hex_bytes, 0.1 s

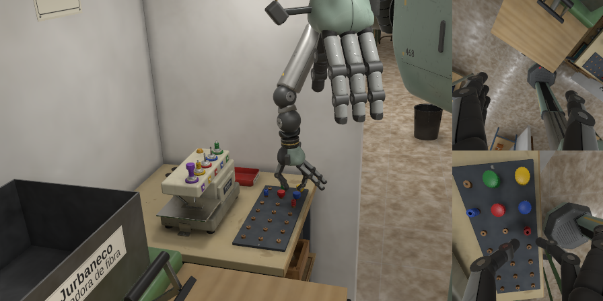R 178 722 1430, 4 100 -1, 94 -4 -34, 26, tips 0 -23 145, 23 102 129, 0 21 147, -23 102 129. L 139 179 624, 0 100 0, -16 0 99, 126, tips 0 76 145, 23 -74 147, 0 -74 147, -23 -74 147. Base. Camera 803, -3 37 93, 100 7 0

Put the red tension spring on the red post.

7F87FA830800800800C95800800800800800800800800800800800800800800800800800800000800800800800800800800800800800800800800800800
